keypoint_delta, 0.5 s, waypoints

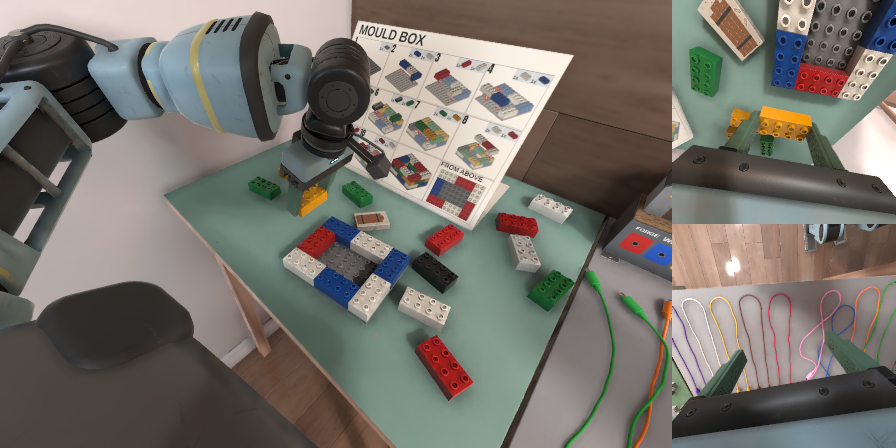R 465 223 -113, 1 100 -1, -82 1 57, 110. L -46 306 385, -24 95 20, -64 -1 -76, 63. Base. Head 35 44. Camera 378, 0 69 72, 100 0 0

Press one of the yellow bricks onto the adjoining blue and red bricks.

R500500500 L537519467507501504490500493 B500500500
